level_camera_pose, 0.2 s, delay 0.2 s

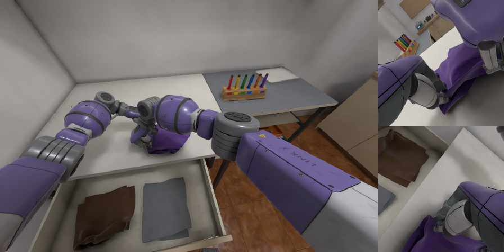R -191 500 312, 20 98 3, -96 21 -16, 0, tips 15 35 125, 21 50 125, 5 51 125, -13 48 122. L -215 500 439, 20 98 7, -96 21 -17, 0, tips 17 -40 124, 25 -51 126, 6 -48 125, -10 -43 56. Base. Head 0 49. Camera 1329, 0 75 66, 100 0 0
R452625328520598503404521484000t500500500i500500500m500500500r500500500 L446625360520598507404521483000t500500500i500500500m500500500r500500500 B500500500 E500500

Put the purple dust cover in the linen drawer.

R448625327523597504404524483000t507548471i497473485m500487493r501500499 L442625359522597509404523483000t506455471i493523487m497522485r500501500
